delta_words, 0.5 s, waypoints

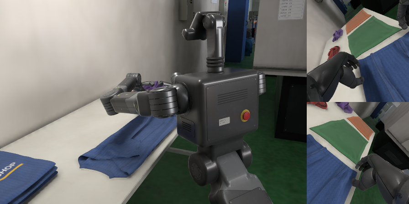R 139 541 1414, 0 100 0, 33 0 94, 36, tips 15 21 124, 21 72 126, 4 72 125, -13 73 122, -27 74 109. L -71 541 1466, 0 100 -1, -34 -1 -94, 36, tips 15 -22 124, 21 -72 125, 4 -72 125, -12 -73 122, -28 -74 109. Base. Camera 1405, -1 33 94, 100 3 0

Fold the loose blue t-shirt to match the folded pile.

R left 4 down 30 near 2 cw 4 open 1t500500500i500500500m500500500r500500500l500500500 L right 14 down 29 away 31 tipaway 1 cw 5 open 1t500500500i500500500m500500500l500500500 B500500500
